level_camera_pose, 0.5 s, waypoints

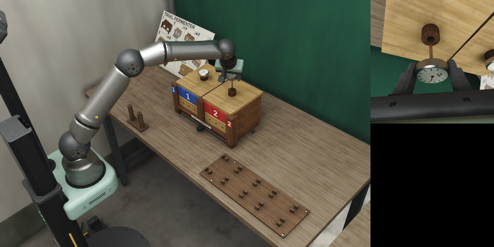R 117 962 1367, 15 89 44, -95 0 32, 48. Base. Camera 1234, -6 66 75, 100 9 0
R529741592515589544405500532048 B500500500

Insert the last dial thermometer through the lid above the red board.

R529755592515589544405500532038
